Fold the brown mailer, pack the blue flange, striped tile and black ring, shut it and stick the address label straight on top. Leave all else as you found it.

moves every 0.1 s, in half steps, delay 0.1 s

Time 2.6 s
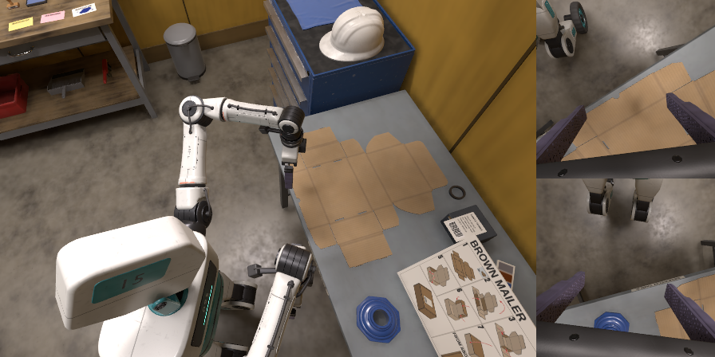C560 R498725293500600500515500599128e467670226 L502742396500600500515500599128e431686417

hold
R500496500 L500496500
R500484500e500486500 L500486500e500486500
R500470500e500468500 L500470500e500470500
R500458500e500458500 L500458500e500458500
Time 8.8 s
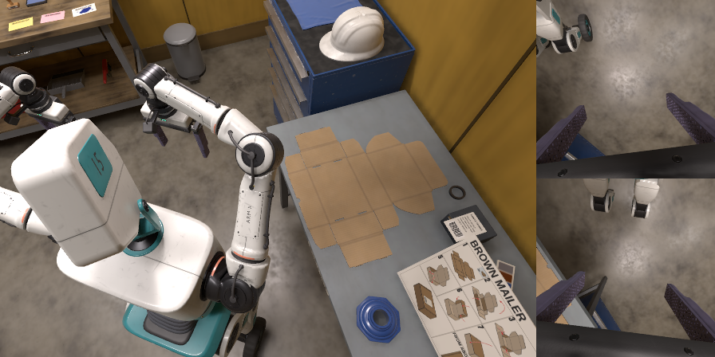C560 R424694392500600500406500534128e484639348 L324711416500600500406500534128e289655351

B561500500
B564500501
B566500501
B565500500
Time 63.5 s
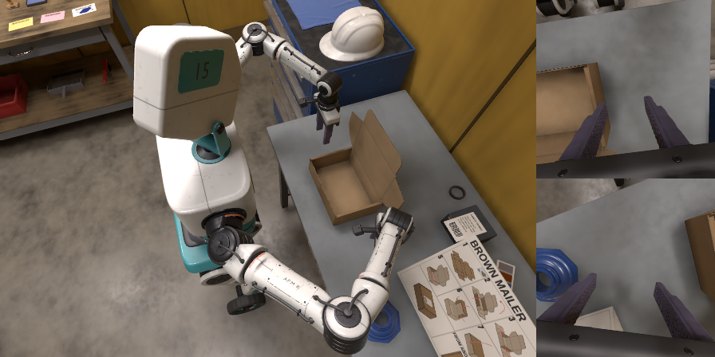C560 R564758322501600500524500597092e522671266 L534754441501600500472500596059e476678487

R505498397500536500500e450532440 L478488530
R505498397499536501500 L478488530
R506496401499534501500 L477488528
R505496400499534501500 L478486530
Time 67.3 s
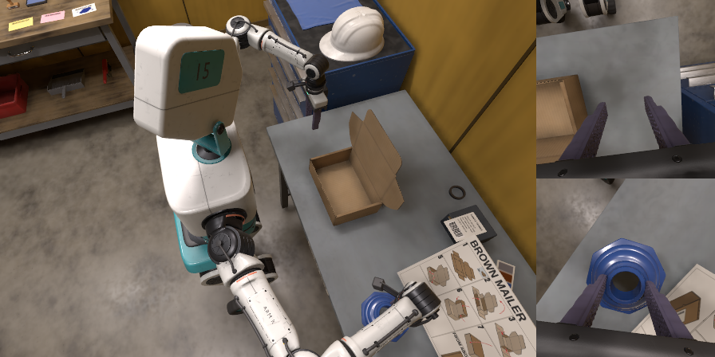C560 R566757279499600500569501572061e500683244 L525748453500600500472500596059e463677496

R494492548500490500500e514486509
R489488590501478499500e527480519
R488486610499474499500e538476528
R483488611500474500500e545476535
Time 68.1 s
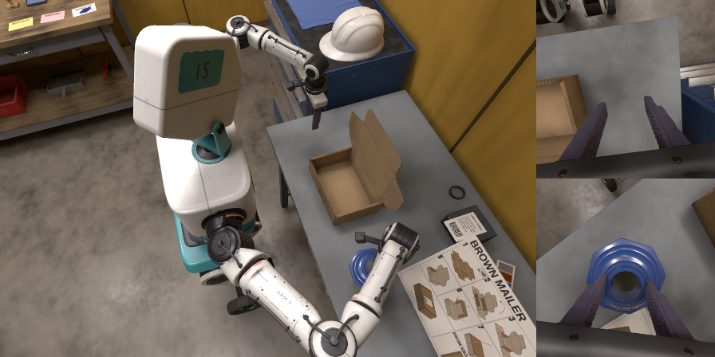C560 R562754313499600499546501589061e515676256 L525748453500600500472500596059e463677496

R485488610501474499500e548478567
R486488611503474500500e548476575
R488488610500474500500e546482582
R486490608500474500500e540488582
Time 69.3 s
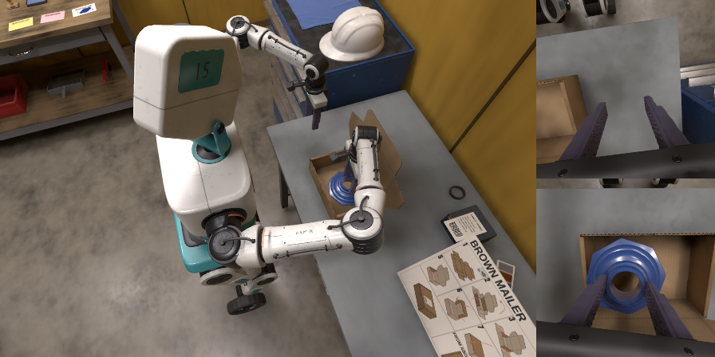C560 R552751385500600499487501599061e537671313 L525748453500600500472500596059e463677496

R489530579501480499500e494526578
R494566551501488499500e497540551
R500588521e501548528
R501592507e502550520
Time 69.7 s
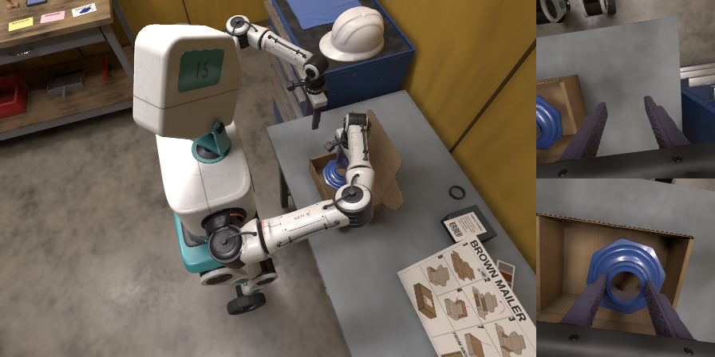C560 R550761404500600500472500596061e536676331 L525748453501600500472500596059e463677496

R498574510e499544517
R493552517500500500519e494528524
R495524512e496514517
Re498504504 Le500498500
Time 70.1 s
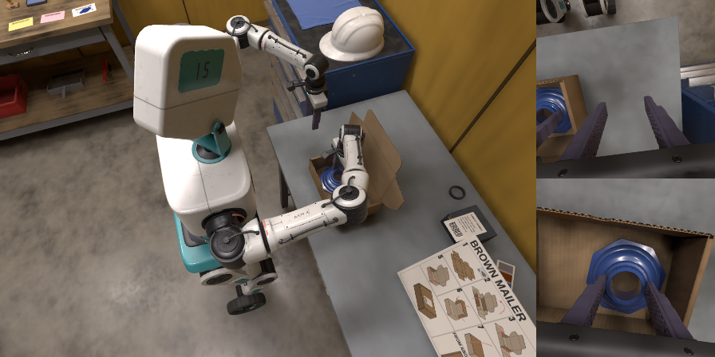C560 R549775406500600500472500596061e535686336 L525748453500600500472500596059e463677496

R501498499
hold
hold
hold
hold
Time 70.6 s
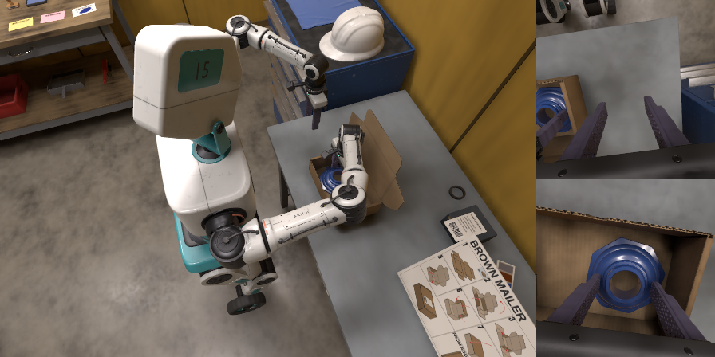C560 R549776407500600500472500596080e535686336 L525748453500600500472500596059e463677496

hold
R500458500500500500503
R500416497
R498402486e502442475
R493414471e502446463
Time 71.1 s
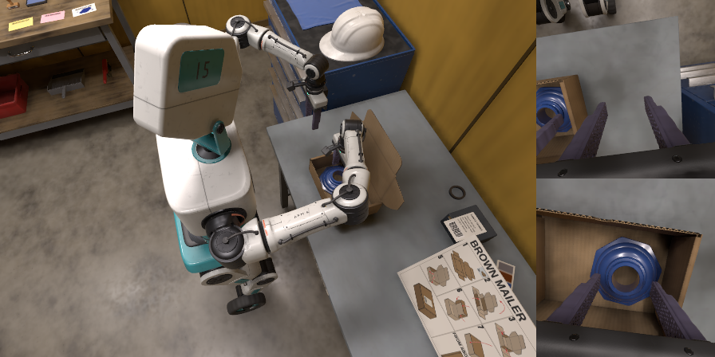C560 R549767406500600500472500596080e535682335 L525748453500600500472500596059e463677496

R491444441e507456435
R487476416
R485492401
R484496400
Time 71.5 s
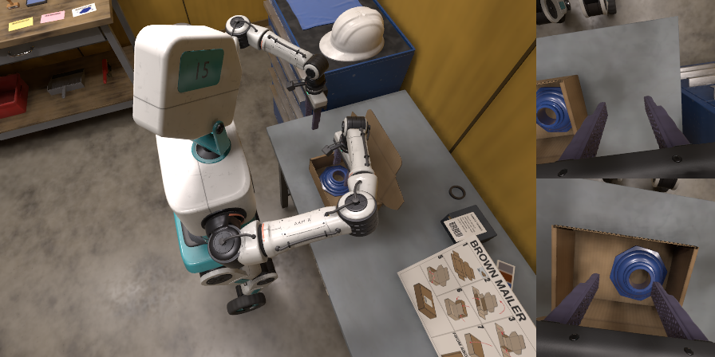C560 R547754394501600500472500596083e537672321 L525748453501600500472500596059e463677496

R484498400
R484500400e488490404
R486500400e482492407
R486498400e476498406
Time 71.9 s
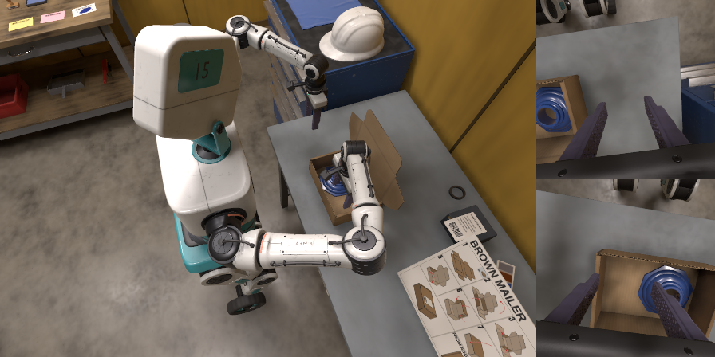C560 R544753373501600501472499596083e536670299 L525748453500600500472500596059e463677496

R484498400e469500405
R484498400
R485498401
R485498401
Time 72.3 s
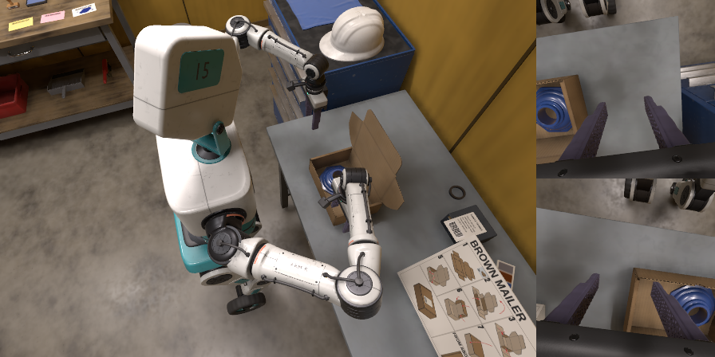C560 R541753351500600501472499596083e529670278 L525748453501600500472500596059e463677496

R484496400
R485496407
R491500441
hold
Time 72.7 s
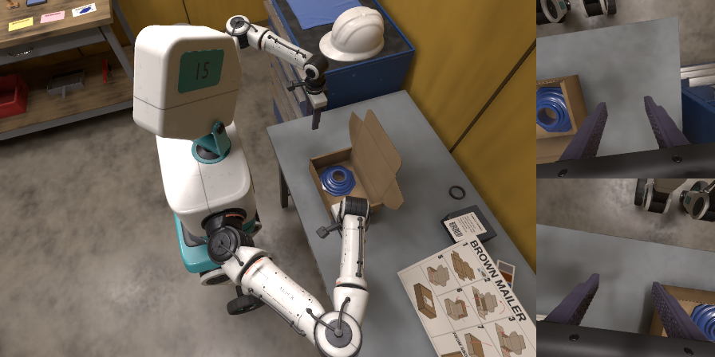C560 R538752332500600501472499596083e516675258 L525748453500600500472500596059e463677496

hold
hold
hold
hold
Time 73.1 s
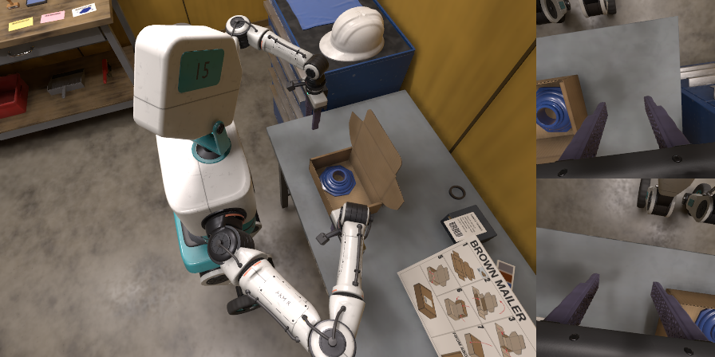C560 R537752327500600500472500596083e515676256 L525748453500600500472500596059e463677496

R500498500
hold
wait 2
R500496500e499492499 L500496500
R500482500e497476500 L500482500e501478499
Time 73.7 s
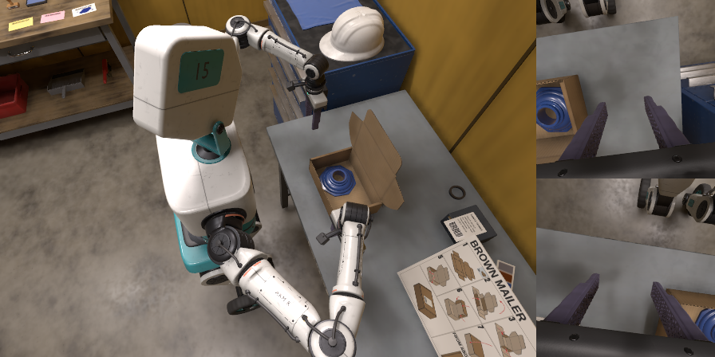C560 R537752327500600500472500596083e515676256 L525748453501600500472500596059e463677496

R500466500e497466500 L500466500e501464499
R500454500e499462499 L500454500e501460499
R501454499e499460499 L499456501e500460500
R500462500e500460500 L500462500e500462500
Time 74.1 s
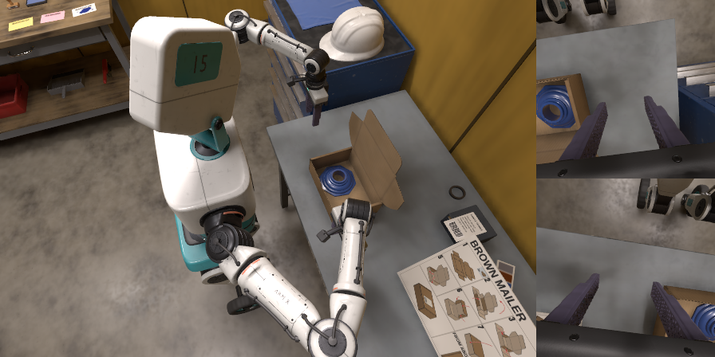C560 R537745327500600500472500596083e514669256 L525741453501600500472500596059e463670495

R500468500e500464500 L500468500e503466500
R500480500e503470500 L500480500e503472500
hold
hold
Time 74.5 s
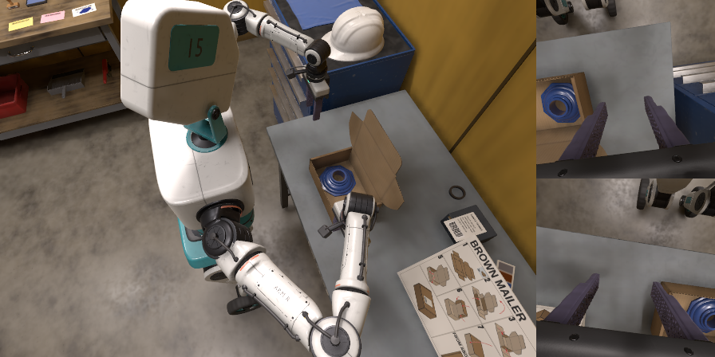C560 R537738327500600500472500596083e514661256 L525734453500600500472500596059e463663496

hold
hold
hold
B500500502
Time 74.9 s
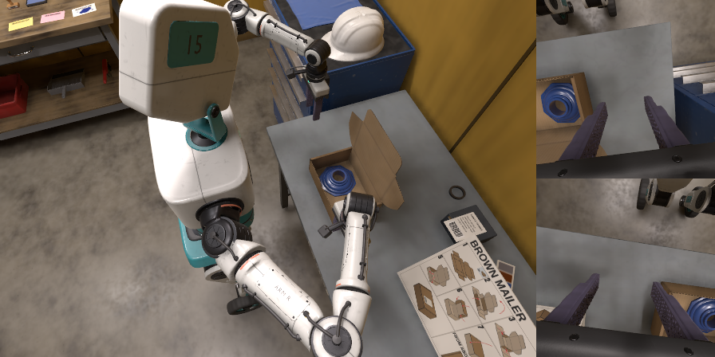C560 R537738327500600500472500596083e515661256 L525735453500600500472500596059e463663496

B500500506
B500500512
B500500519
B500500525
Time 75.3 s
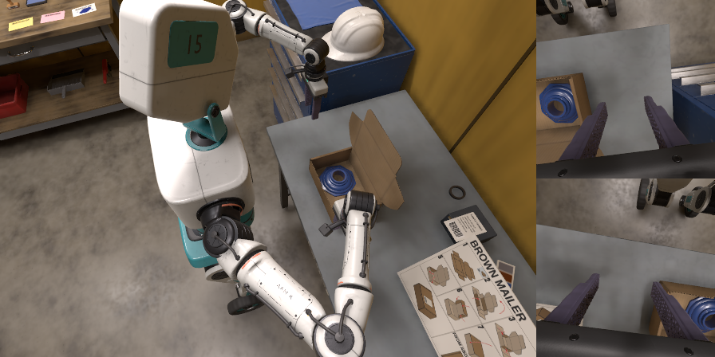C560 R538738329500600500470500596083e516661258 L523734455500600500470500596059e460663496

L499500501 B500500531
R500500503 B500500537
B500500543
B500500548
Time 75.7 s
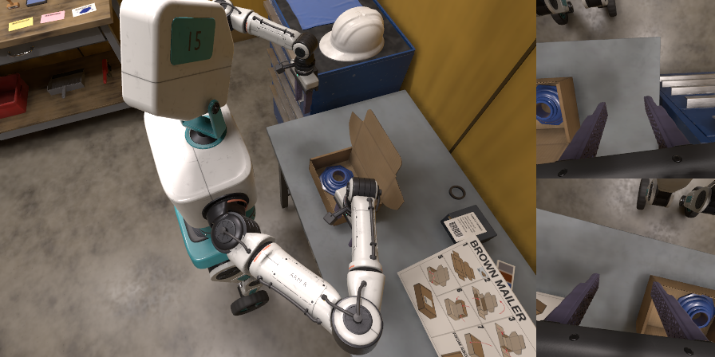C560 R541738339500600500462500592083e526661266 L514734463500600500462500592059e448663498

B500500552
B500500557
R500500500 L499500501 B500500562
B500500567
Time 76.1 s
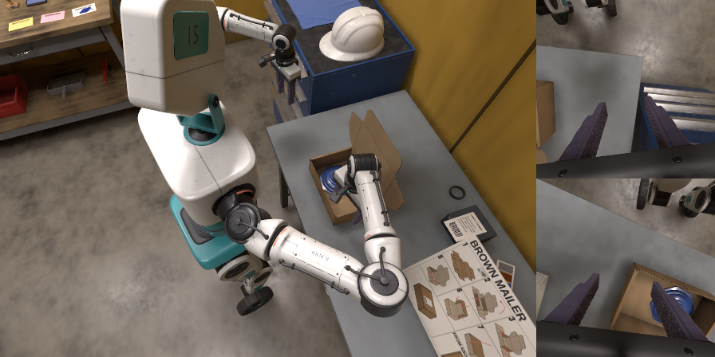C560 R543738357500600500448500585083e541661282 L498734474501600500448500585059e427663499

B500500570
B500500573
B500500576
B500500579
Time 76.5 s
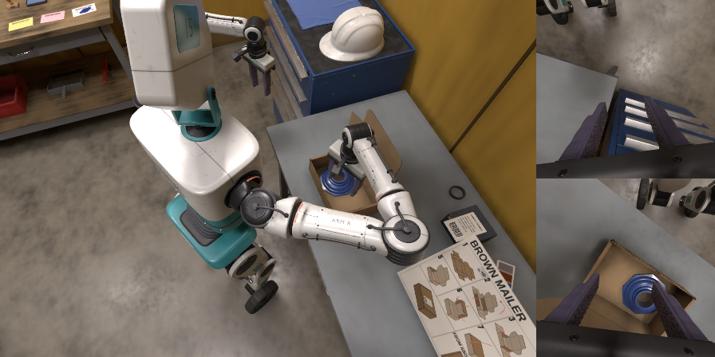C560 R543738380500600500431500572083e556661307 L474734486501600500431500572059e399663495

B500500581
B500500583
B500500584
L499500499499500501500 B500500584
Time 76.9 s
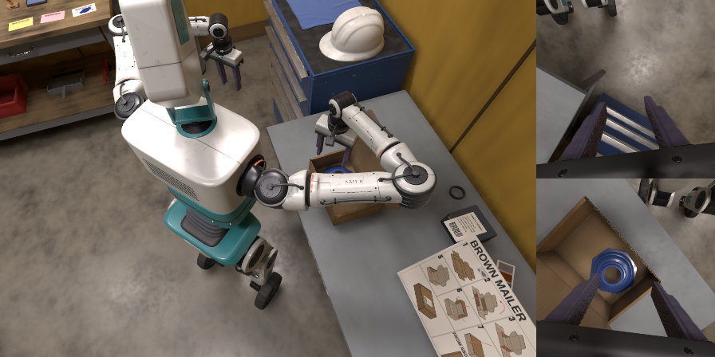C560 R536738407500600500415500553083e567661339 L443734492500600500415500553059e368663483

R499500501 B500500585
L500500500 B500500585
B500500584
B500500583
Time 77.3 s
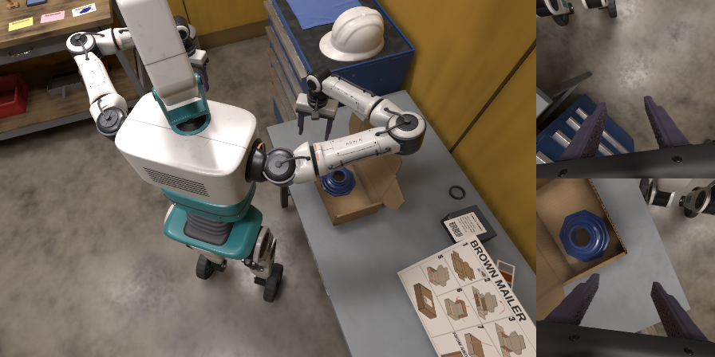C560 R522738432500600500405500530083e569661375 L410734491500600500405500530059e340663462

B500500581
B500500579
B500500577
B500500574
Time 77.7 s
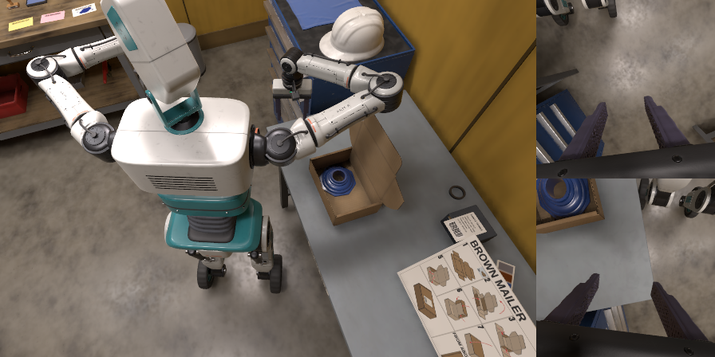C560 R505738450500600500400500508083e562661408 L383734483500600500400500508059e320663437

B500500571
B500500567
B500500563
R503500500 B500500558
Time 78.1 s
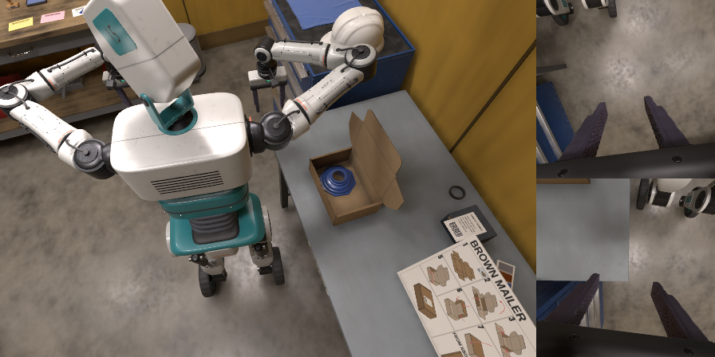C560 R482738465500600500401500484083e550661435 L356734467500600500401500484059e307663410

L501500501 B500500553
B500500549
B500500544
B500500538
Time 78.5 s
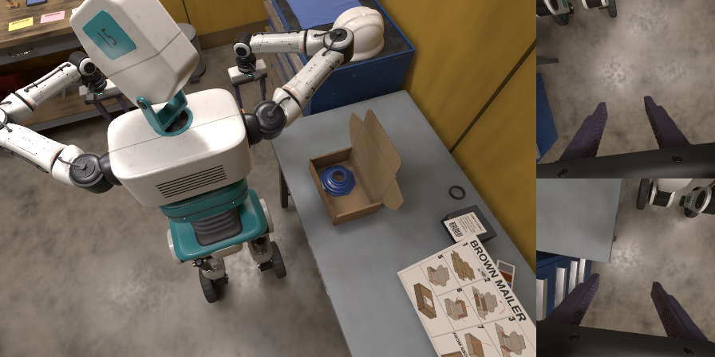C560 R466738472500600500405500467083e537661453 L341734453500600500405500467059e301663389

B500500532
R501500499 B500500526
B500500520
L501500501 B500500514
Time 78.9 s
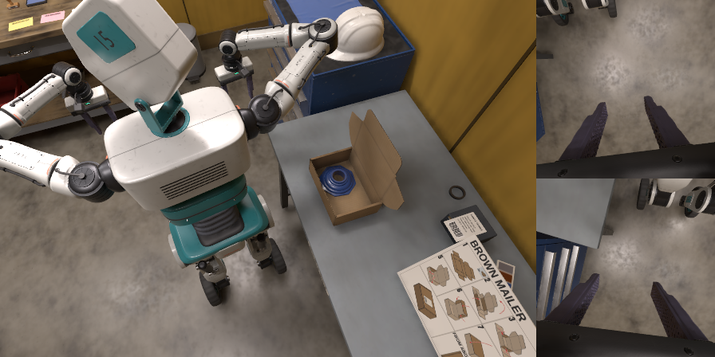C560 R455738475500600500409500458083e528661463 L332734443500600500409500458059e300663376

B500500507
B498500502
B492500500
B483500500
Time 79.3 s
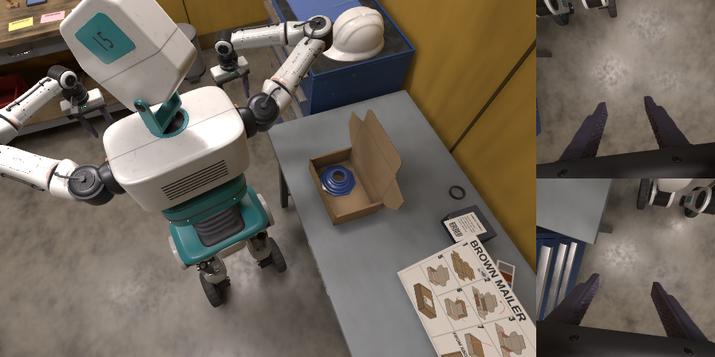C560 R452738475500600500410500456083e526661466 L330735441500600500410500456059e300663372

B473500500
R503498497 B463500500
L501498499 B455500500
B448500500
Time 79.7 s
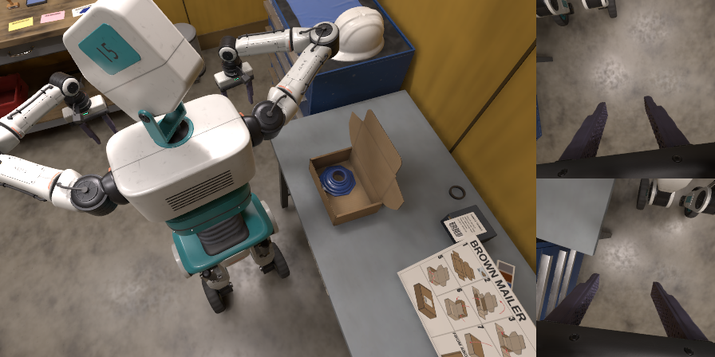C560 R457738466500600500410500456083e531661456 L335735431500600500410500456059e304663363

B442500500
B438500500
B435500500
B432500500
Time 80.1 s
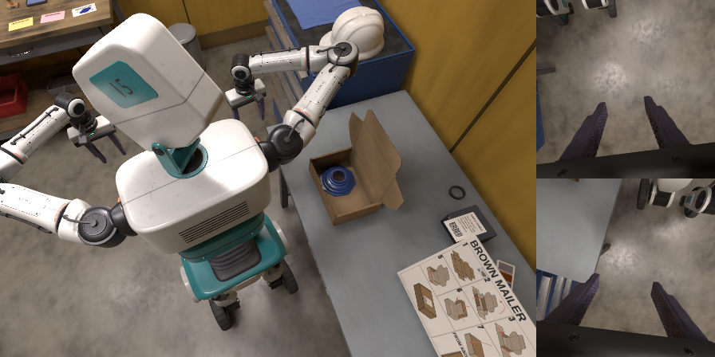C560 R468738443500600500410500456083e542661434 L346734409500600500410500456059e315663341

B432500500
B433500500
B435500500
B439500500
